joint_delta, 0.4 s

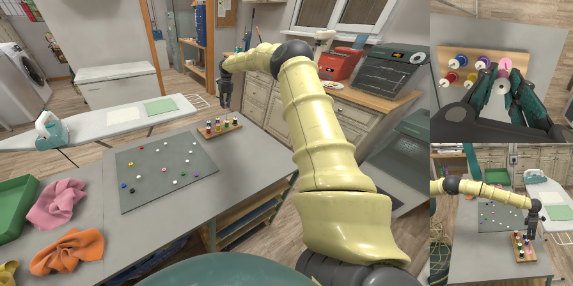R joints 118 24 22 51 -32 -72 3, 978 -438 162, 0 0 -100, -5 -100 0, 23. Torso joints 568. Base. Camera 129 -32 626, 71 -28 -65, -37 -93 0

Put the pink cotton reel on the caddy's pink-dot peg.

R492503499477501491485477 B500500500
